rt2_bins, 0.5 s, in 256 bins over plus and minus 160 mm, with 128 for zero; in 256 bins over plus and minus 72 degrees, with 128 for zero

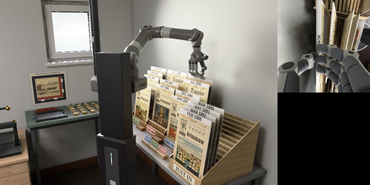R 401 -359 530, 8 -5 -100, -85 52 -10, 0, tips 0 -28 177, 30 -9 165, 0 -9 165, -30 -9 165. Base. Camera -1248 -909 820, 82 52 -23, 53 -85 -3

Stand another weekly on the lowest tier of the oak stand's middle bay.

0 128 128 127 128 128 128 215 128 113 132 128 138 135 128 138 135 128 138 135 128 128 128
